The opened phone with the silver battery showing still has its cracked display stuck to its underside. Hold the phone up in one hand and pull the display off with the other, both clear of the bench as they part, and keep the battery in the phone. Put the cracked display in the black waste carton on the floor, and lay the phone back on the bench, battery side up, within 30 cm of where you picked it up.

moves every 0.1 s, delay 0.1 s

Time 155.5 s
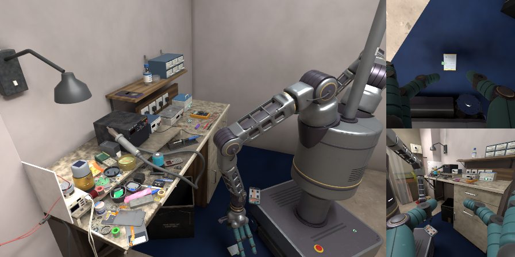C528 R670677652408500462462500592074t500447732i537661710m500550735r463664707e790580650 L560836508500600500460500592071t500559732i537343713m500459719r463336707e534644483

L500511500t500488486
L500512499t500489485
L499512500t500497503i500494495m500505499r500502502
L500512500t500502503i500493493m500501500r500499500
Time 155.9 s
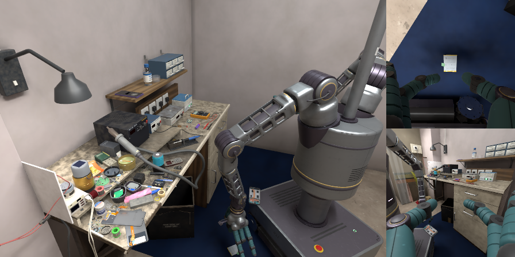C528 R670677652408500462462500592074t500447732i537661710m500550735r463664707e790580650 L560840508500600500460500592056t500544720i537343713m500460717r463336707e536647483

L499512501t500498494m500499500
L500512500t500496496i500497497m500503499r500502501
L500511500t500500496i500495495m500498500r500501500
L500511500t500500497m500500501r500498498
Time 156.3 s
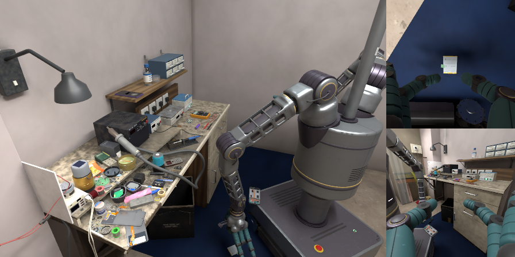C528 R670677652408500462462500592074t500447732i537661710m500550735r463664707e790580650 L560845508501600500460500592051t500542719i537343713m500462716r463340710e538651485

L499511500t500500495i500496496m500497501r500496497
L500512500t500500496r500496496
L500512500t500500498i500496496m500499500r500494495
L500512500i500492493r500496497
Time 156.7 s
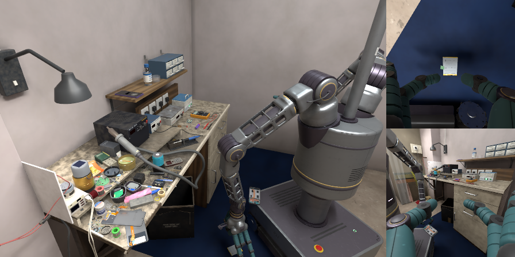C528 R670677652408500462462500592074t500447732i537661710m500550735r463664707e790580650 L560849508500600500460500592054t500542715i537345714m500460717r463339710e540655486

L499512500i500491492
L500512500
L500511500
L500511500i500494494
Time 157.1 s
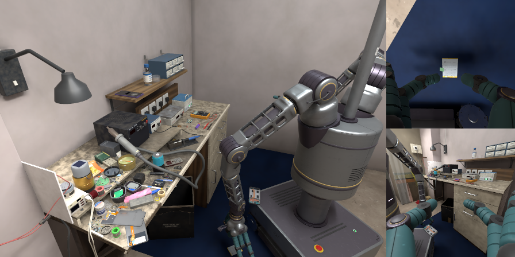C528 R670677652408500462462500592074t500447732i537661710m500550735r463664707e790580650 L560854508500600500460500592054t500542714i537341711m500460717r463337708e542659488

L500512500
L500512500i500494494
L499512500
L500512500
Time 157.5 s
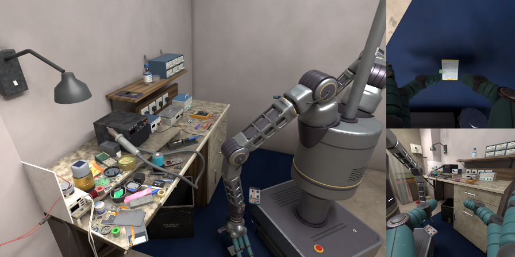C528 R670677652408500462462500592074t500447732i537661710m500550735r463664707e790580650 L560858508500600500460500592054t500542714i537340711m500460717r463337708e545662490

L500512500
L499510500
L500507501
hold
